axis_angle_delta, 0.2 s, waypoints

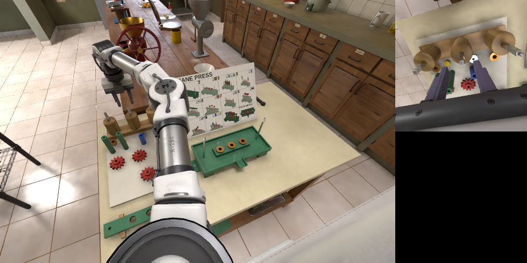R 923 45 194, 0 1 -100, -1 -100 -1, 44. Base. Head -22 49. Camera 243 -29 681, 61 -25 -75, -37 -93 0

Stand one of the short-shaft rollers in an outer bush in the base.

position: 0.2 0.2 -0.1; rotation: -0.77 -0.44 0.47 0.7
base: 0.0 0.0 0.0
